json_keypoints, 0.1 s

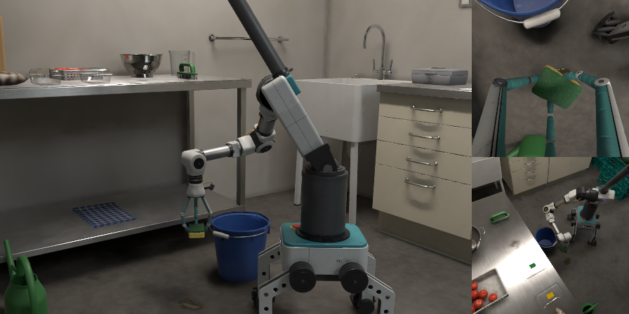R 495 -278 305, -1 1 -100, -13 99 1, 56, tips 0 -29 200, 32 19 200, -32 19 200. Base. Camera 261 1716 1050, 3 -98 -21, -100 -4 1
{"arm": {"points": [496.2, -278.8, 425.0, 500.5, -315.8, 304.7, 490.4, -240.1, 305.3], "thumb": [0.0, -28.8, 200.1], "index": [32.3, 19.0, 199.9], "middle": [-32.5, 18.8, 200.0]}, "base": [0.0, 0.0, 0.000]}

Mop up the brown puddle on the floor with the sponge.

{"arm": {"points": [522.8, -246.1, 367.6, 527.0, -275.7, 247.5, 518.9, -215.0, 247.8], "thumb": [0.0, -25.4, 199.5], "index": [27.9, 16.0, 199.2], "middle": [-28.0, 15.8, 199.1]}, "base": [0.0, -0.1, 0.000]}
